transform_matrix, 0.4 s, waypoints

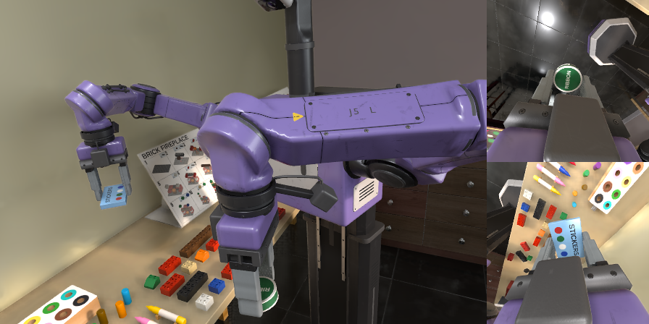R 458 -240 311, 0 0 -100, 87 -49 0, 55. L 458 241 311, 0 0 -100, -87 -50 0, 53. Base. Camera 687 513 624, -60 -72 -36, -74 67 -10
right matrix: 0.494 0.869 -0.005 0.458 0.869 -0.494 -0.002 -0.240 -0.004 -0.003 -1.000 0.311; gripper: 0.055
left matrix: 0.498 -0.867 -0.003 0.458 -0.867 -0.498 0.002 0.241 -0.003 0.001 -1.000 0.311; gripper: 0.053
base: 0.000 0.000 0.000

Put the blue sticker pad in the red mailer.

right matrix: 0.494 0.869 -0.001 0.454 0.869 -0.494 -0.002 -0.240 -0.002 0.000 -1.000 0.312; gripper: 0.052
left matrix: 0.497 -0.868 0.001 0.455 -0.868 -0.497 0.002 0.241 -0.001 -0.002 -1.000 0.313; gripper: 0.051
base: -0.054 0.000 -0.001
